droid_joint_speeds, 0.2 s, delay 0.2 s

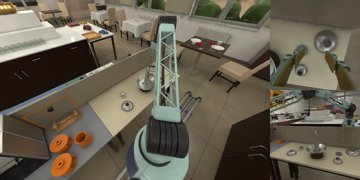R joints 51 66 49 0 67 -52, 684 -819 951, -2 2 -100, 2 -100 -2, 84. Torso joints 202. Camera 37 156 1628, 48 -45 -76, -69 -73 0

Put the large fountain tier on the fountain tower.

[0.03, 0.36, -0.64, 0.03, 0.29, 0.01, 0.53, 0.000]
